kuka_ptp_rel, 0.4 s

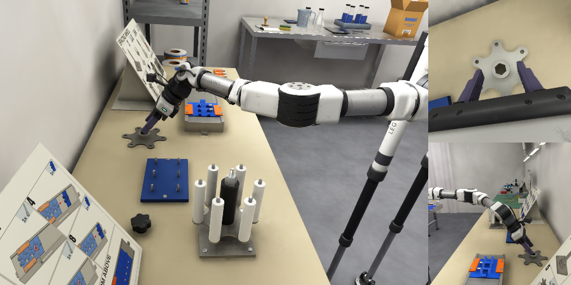R joints 8 87 95 63 122 62 -59, 862 -463 52, 56 -22 -80, -37 -93 0, 62. Torso joints 672. Camera 1017 438 546, -34 -78 -52, -93 36 7

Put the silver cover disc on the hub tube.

PTP_REL {A1 1.74, A2 -2.08, A3 0.68, A4 -4.17, A5 0.68, A6 -2.63, A7 1.14}
